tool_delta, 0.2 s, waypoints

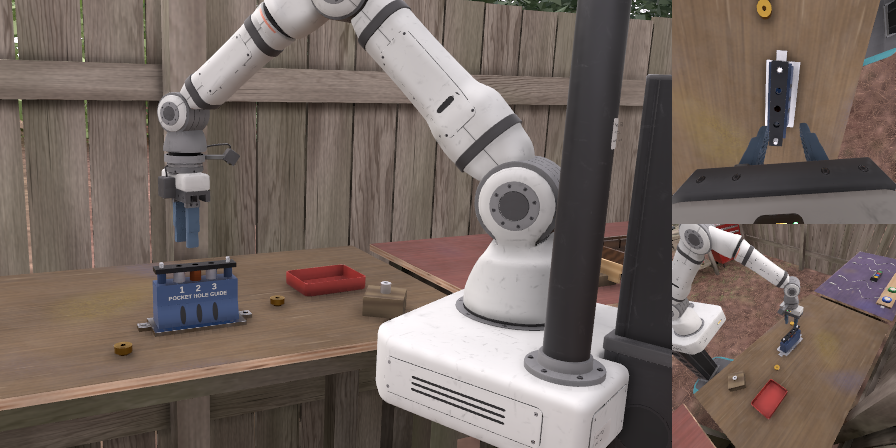R -261 300 1210, 1 100 -1, 57 -1 -82, 43. Base. Camera 469, 1 21 98, 100 -3 0

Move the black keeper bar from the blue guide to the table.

R520490546501500519500
